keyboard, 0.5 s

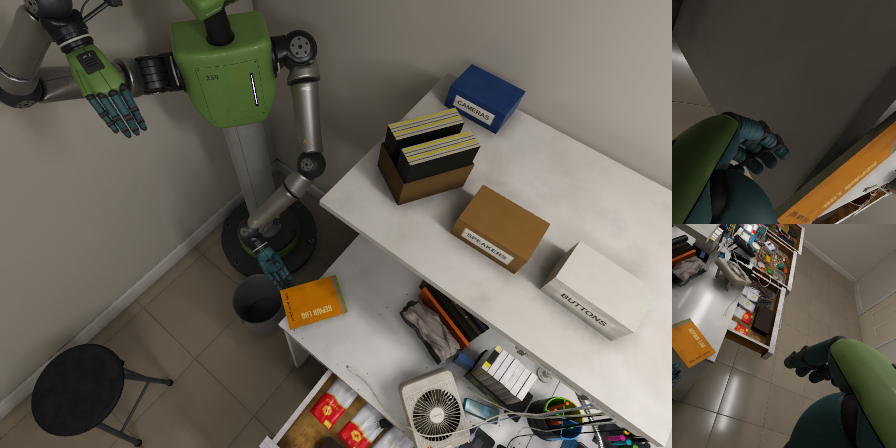R -425 645 633, 0 100 0, 62 0 -78, 96, tips 15 -12 123, 21 106 124, 4 106 125, -13 107 122, -28 104 102. L -136 1330 526, 51 -18 -84, -26 -96 4, 64, tips 15 -7 125, 21 -86 125, 4 -86 125, -12 -87 122, -27 -88 110. Camera 2094, 2 87 49, 100 -3 0

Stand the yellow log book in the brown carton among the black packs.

L> d5 s17 x26 thumb 0 -13 0 index 0 15 0 middle 0 15 0 ring 0 15 0 little 0 10 -1
